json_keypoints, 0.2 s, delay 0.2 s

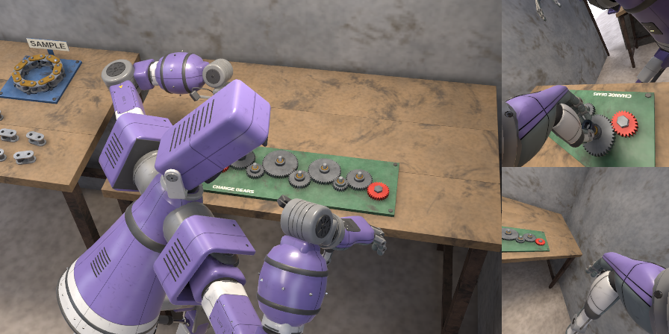R 320 -364 307, 0 0 -100, 100 0 0, 96, tips 15 -12 123, 21 106 124, 4 106 125, -13 107 122. L 358 223 70, 0 0 -100, -11 99 0, 16, tips 15 -31 124, 24 -62 125, 6 -63 125, -10 -42 56. Base. Camera -134 -956 1390, 27 61 -74, 88 -47 -6
{"right": {"points": [320.0, -364.2, 426.7, 262.0, -364.2, 306.7, 378.0, -364.2, 306.7], "thumb": [14.9, -12.0, 123.1], "index": [21.1, 105.6, 124.2], "middle": [3.9, 106.3, 125.3], "ring": [-12.5, 106.7, 121.6]}, "left": {"points": [358.2, 223.1, 190.1, 356.5, 241.4, 70.1, 360.4, 205.2, 70.1], "thumb": [15.4, -31.4, 123.9], "index": [23.6, -62.3, 125.0], "middle": [6.1, -63.3, 125.1], "ring": [-9.9, -42.3, 56.2]}, "base": [0.0, 0.0, 0.000]}

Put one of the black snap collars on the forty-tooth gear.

{"left": {"points": [357.5, 223.7, 178.9, 356.6, 234.6, 58.9, 358.8, 213.3, 58.9], "thumb": [16.3, -45.5, 119.2], "index": [22.5, -56.0, 123.1], "middle": [5.9, -55.2, 122.1], "ring": [-9.8, -41.5, 56.5]}}
